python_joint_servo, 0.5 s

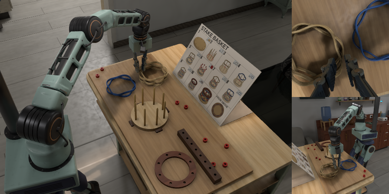R joints -56 63 -20 54 20 66 121, 478 488 916, -1 1 -100, -99 -13 1, 22. Torso joints 397. Base. Camera 164 -657 1874, 21 68 -70, 96 -29 0
arm.servo_j([-0.973, 1.091, -0.341, 0.946, 0.343, 1.154, 2.104])
arm.gripper.move(0.022)
torso.move(0.397)
base.move(0.000, 0.000, 0.000)

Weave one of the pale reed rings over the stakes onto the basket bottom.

arm.servo_j([-0.973, 1.100, -0.339, 0.948, 0.345, 1.143, 2.103])
arm.gripper.move(0.000)
